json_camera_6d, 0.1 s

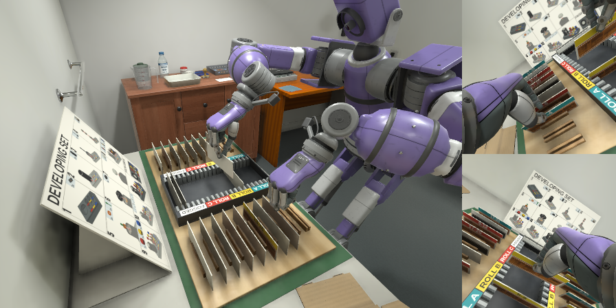R -25 -2 673, -6 90 43, -89 15 -43, 0, tips 15 41 124, 16 53 125, 7 45 63, -10 43 55. L 119 118 570, 0 85 52, 90 -23 38, 3, tips 15 -34 124, 16 -60 126, 7 -43 74, -10 -40 66. Base. Camera 1348, 0 -85 -52
{"right": {"position": [-0.025, -0.002, 0.673], "rotation": [0.453, 0.407, -0.793, -0.889, 0.146, -0.433], "gripper": 0.000, "thumb": [0.015, 0.041, 0.124], "index": [0.016, 0.053, 0.125], "middle": [0.007, 0.045, 0.063], "ring": [-0.010, 0.043, 0.055]}, "left": {"position": [0.119, 0.118, 0.570], "rotation": [-0.442, -0.471, 0.763, 0.897, -0.231, 0.377], "gripper": 0.003, "thumb": [0.015, -0.034, 0.124], "index": [0.016, -0.060, 0.126], "middle": [0.007, -0.043, 0.074], "ring": [-0.010, -0.040, 0.066]}, "base": [0.000, 0.000, 0.000]}

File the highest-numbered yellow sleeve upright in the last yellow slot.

{"right": {"position": [-0.028, 0.001, 0.672], "rotation": [0.356, 0.418, -0.836, -0.933, 0.107, -0.344], "gripper": 0.000, "thumb": [0.017, 0.051, 0.121], "index": [0.018, 0.043, 0.121], "middle": [0.007, 0.045, 0.063], "ring": [-0.010, 0.043, 0.055]}, "left": {"position": [0.118, 0.117, 0.570], "rotation": [-0.440, -0.472, 0.764, 0.898, -0.230, 0.375], "gripper": 0.002, "thumb": [0.016, -0.033, 0.124], "index": [0.016, -0.059, 0.126], "middle": [0.007, -0.043, 0.074], "ring": [-0.010, -0.040, 0.066]}, "base": [0.000, 0.000, 0.000]}
